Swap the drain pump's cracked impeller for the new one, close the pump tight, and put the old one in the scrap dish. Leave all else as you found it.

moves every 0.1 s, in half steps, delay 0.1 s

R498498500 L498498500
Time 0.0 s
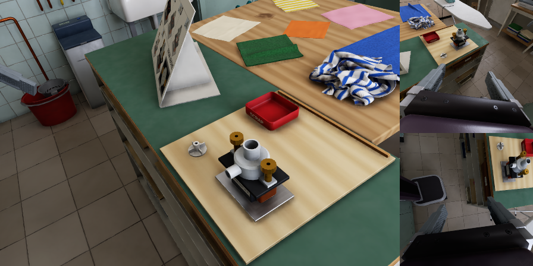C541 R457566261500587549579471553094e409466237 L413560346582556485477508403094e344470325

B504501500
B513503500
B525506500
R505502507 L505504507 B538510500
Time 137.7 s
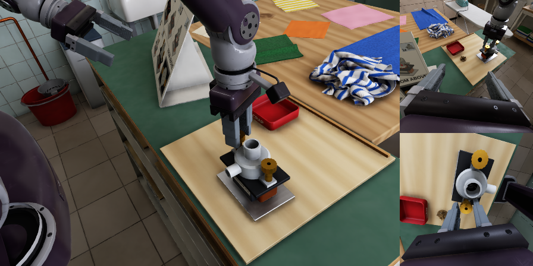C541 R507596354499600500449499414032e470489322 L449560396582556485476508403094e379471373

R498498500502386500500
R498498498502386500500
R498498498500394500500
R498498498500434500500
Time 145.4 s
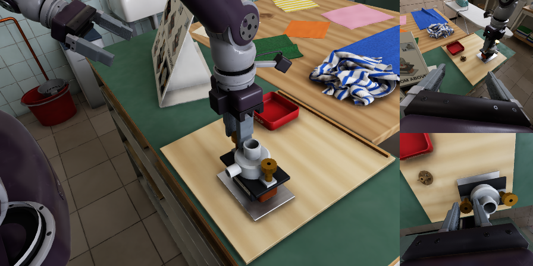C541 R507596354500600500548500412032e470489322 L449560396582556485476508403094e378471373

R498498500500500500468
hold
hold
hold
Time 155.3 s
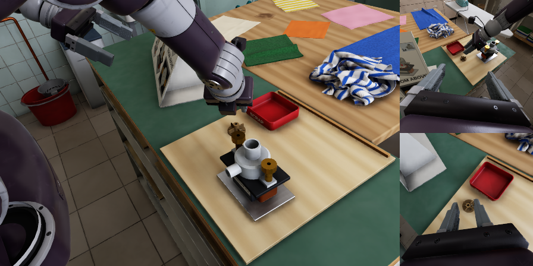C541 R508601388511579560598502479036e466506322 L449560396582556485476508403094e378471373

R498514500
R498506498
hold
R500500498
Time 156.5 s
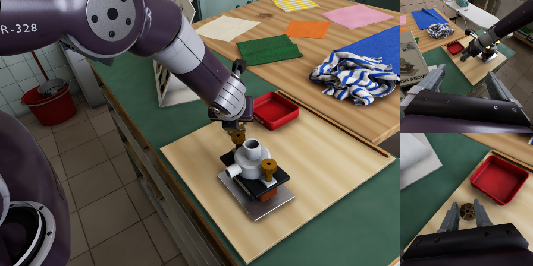C541 R509615393512576564598501481036e468518324 L449561396582556485477508403094e379471373

hold
hold
R500498498
hold
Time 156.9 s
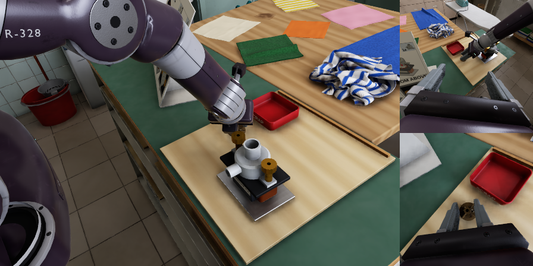C541 R509616393512576564598500481036e468520325 L449560396582556485476508403094e378471373

R500498498500500500464
hold
hold
hold
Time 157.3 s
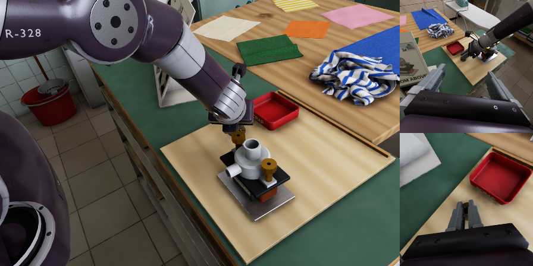C541 R509616393512576564598500481014e468520325 L449560396582556485476508403094e378471373

R498494498
R498478498
R502460500
R515450508
R533448517500500500500
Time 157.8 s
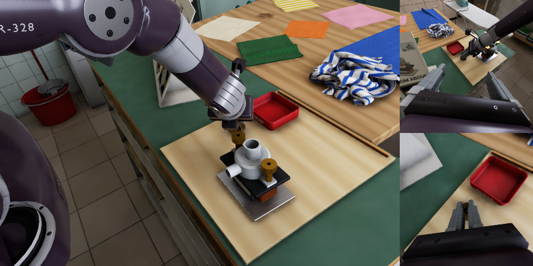C541 R509612393513576564598500480014e468516324 L449560396582556485476508403094e379471373

R555460527
R571472535
R575486536
R573496534
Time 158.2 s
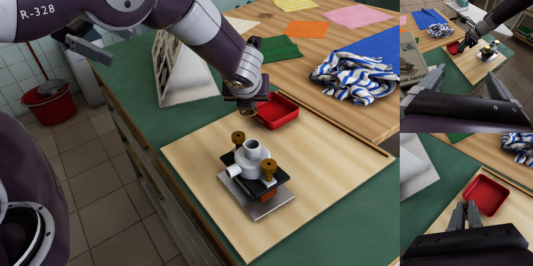C541 R520604399512576563598501481014e475512328 L449560396582556485477508403094e378471373

R555504525
R535508516
R517506507
hold
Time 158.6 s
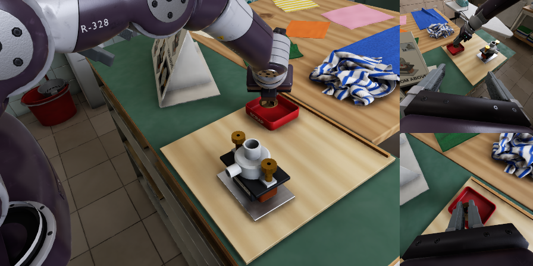C541 R532605404512577563598501481014e482518332 L449560396582556485477508403094e378471373

hold
hold
R498520498
R498542498
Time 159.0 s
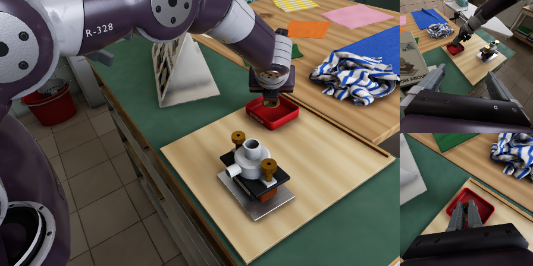C541 R533605404513576563598500480014e483519332 L449560396582556485476508403094e378471373

R500546498
R500532498
R498518498
R498508498
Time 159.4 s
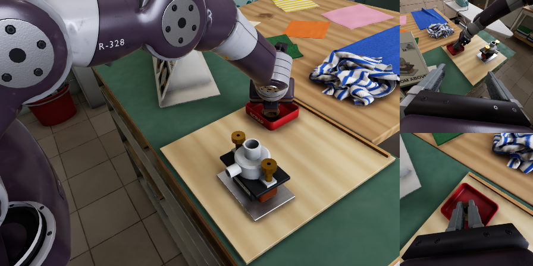C541 R533614404512576563598500481014e484526333 L449560396582556485476508403094e378471373

R498502498
hold
hold
R500498498500500500526
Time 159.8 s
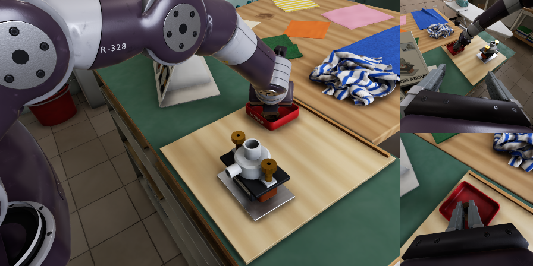C541 R533615405513576564598500480014e484527333 L449560396582556485476508403094e378471373

hold
R498498498
hold
R498490498
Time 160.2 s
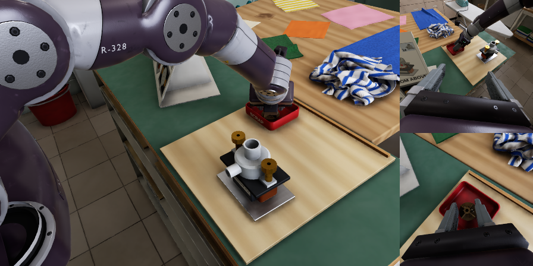C541 R533615404512576564598500480040e484527333 L449560396582556485476508403094e378471373

R500476498
R495452497
R490424489
R480408477
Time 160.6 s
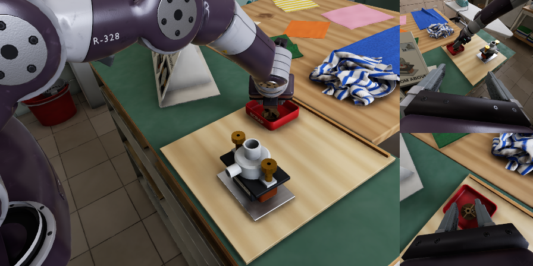C541 R533610404513576564598500480040e483523333 L449560396582556485476508403094e378471373

R467404463
R455408451
R446416444
R448434446
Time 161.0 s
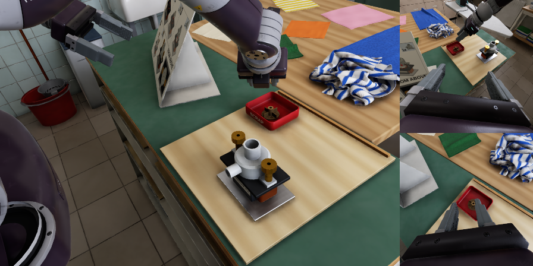C541 R525589396513576564598500480040e476504326 L449560396582556485476508403094e378471373

R458454454
R472474468
R486490486
hold
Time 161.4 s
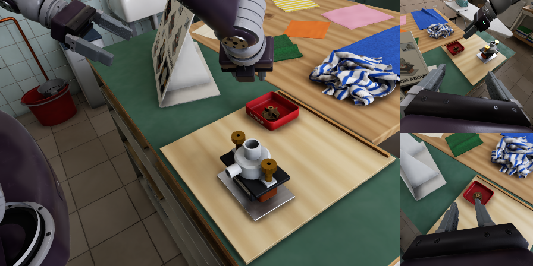C541 R518580388513576564598500480040e468493318 L449560396582556485476508403094e379471373

R498498498
hold
hold
hold
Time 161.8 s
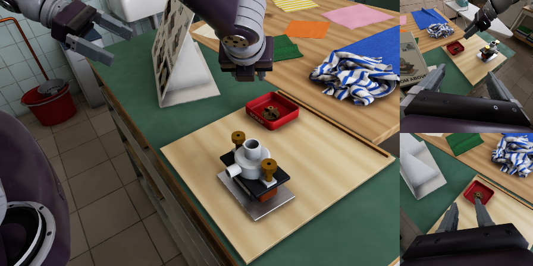C541 R518580388513576564598500480040e468493317 L449560396582556485476508403094e379471373

hold
hold
hold
hold
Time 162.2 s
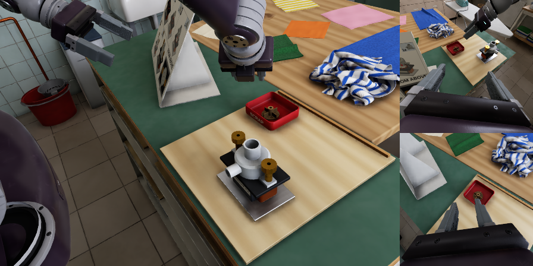C541 R518580388512576563598500480040e468493317 L449560396582556485476508403094e379471373

R498498498
hold
hold
hold
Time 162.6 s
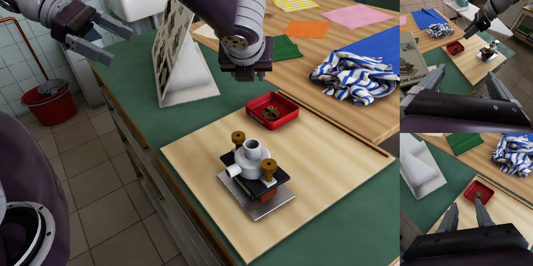C541 R518580388513576563598500480040e468493317 L449560396582556485476508403094e378471373

done
